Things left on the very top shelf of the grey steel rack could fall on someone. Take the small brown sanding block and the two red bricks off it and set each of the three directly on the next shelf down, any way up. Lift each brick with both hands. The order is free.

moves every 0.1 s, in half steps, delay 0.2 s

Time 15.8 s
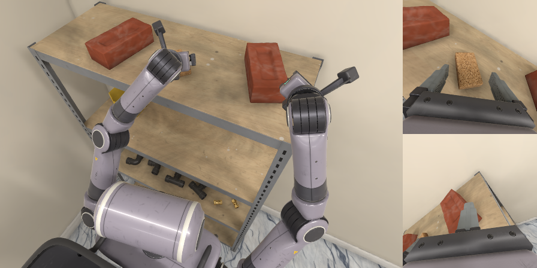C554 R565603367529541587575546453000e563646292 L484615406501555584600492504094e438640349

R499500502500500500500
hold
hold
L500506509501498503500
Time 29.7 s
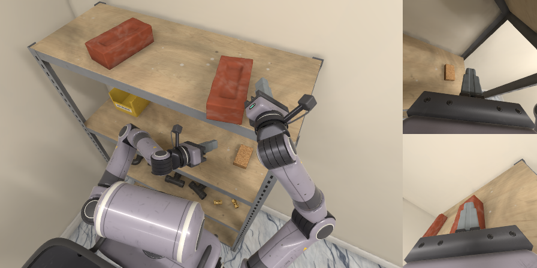C554 R541604366499506600583556498000e577662296 L514671366578532553562448441000e433689386

R504510497484480510500 L451402472492504494500e461422475
R501508498481480510500 L458400481494502495500e473436475
R499506497478482511500 L465400489493500496500e468436470
R496506498479484510500 L475398505493496496500e475438467
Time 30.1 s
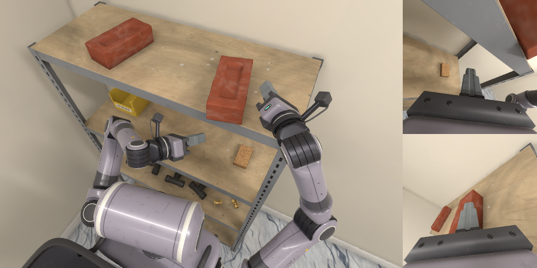C554 R543606365483514598578562505000e579664296 L503651359581532549558442442000e424672382

R496504498480486508500 L483398520491492495500e488446467
R498504499483488507500 L494404537491488495500
R501504498484490505500 L501408550490484493500
R499504497487490504500 L508416558488480492500
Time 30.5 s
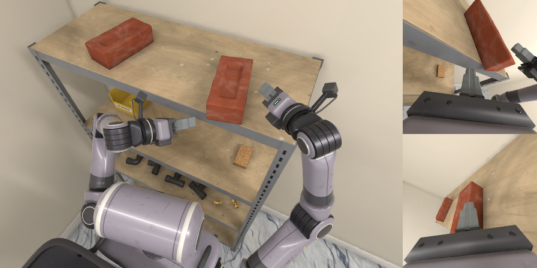C554 R542607365470526592573568504000e576661297 L497630359581533549557437447000e420659375

R497504496489492503500 L512428560488478492500
L512448547492482494500
R502500501497498501500 L508468531496488495500
L503484515
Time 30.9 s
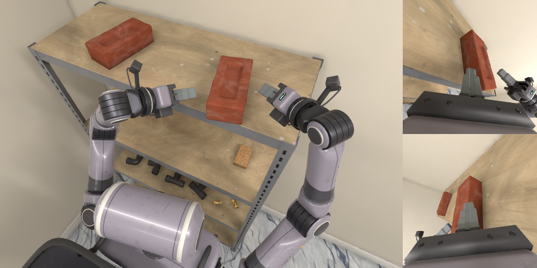C554 R542607364463534587570571502000e573658298 L498612370576534555560431460000e423651368

R498500499 L501496507
hold
hold
R501504507504502497500 L505506507496502498500
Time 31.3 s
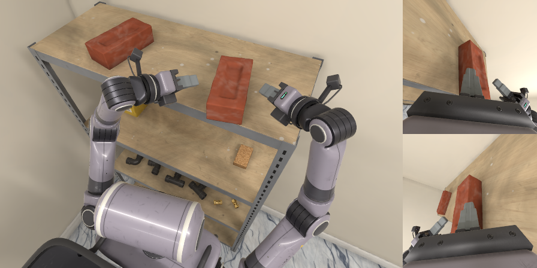C554 R542607364462535586570571502000e572658298 L499608374574534558561429465000e425648365

R501508516507502495500 L510512516490506497500
R504516531514504489500 L518522530483514498500
R505522543519504485500 L527528539477518497500
R502524544520506483500 L532530542476516499500
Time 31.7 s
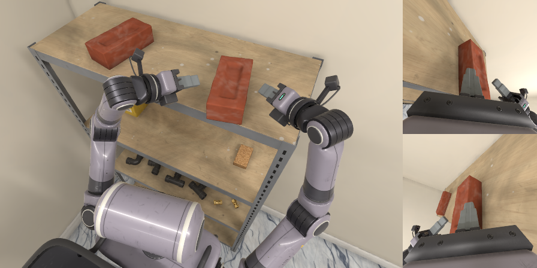C554 R542608365463533587571570503000e573659298 L500609375575535556559427466000e425650367

R497522541518506487500 L531526536480514499500
R491516531514504491500 L527520525487510500500
R485510524 L526512516
R482504513501498498500 L521506504498502499500
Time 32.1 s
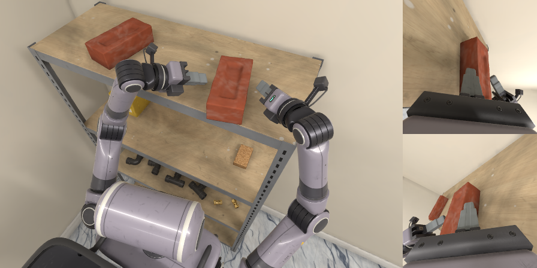C554 R543613374470525592578562509000e576666301 L506614383581541541555421471000e428655371

R482500504 L513502496500502500500
R479498501500496500500 L512500490500504500500
R476498499502494501500 L519500485
R471488496 L522492480501504498500
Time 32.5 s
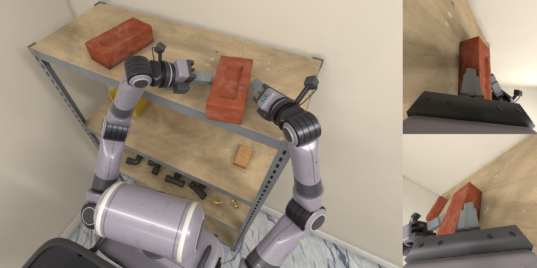C554 R539614377470523593579560511000e576667303 L510616386582542538554420472000e431656371

R465478493503492499500 L522480475502506496500
R461462489504492500500 L519466472
R453454482 L513456471502504492500
R453458482507492504500 L514462473
